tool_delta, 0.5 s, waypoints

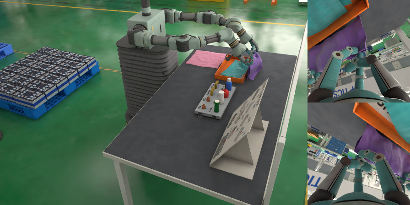R 542 869 1571, 59 75 -31, 47 0 88, 11, tips 0 23 114, 7 3 146, -8 3 146. L 631 868 1742, 59 74 -32, 47 0 88, 12, tips 0 -25 107, 9 -5 147, -7 0 145. Base. Camera 990, -5 58 81, 100 9 0

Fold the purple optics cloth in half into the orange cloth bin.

R501498499500500500496t500500498i497499499m503501499 L500499499500500500488t500500502i493504496m503498499 B500500500
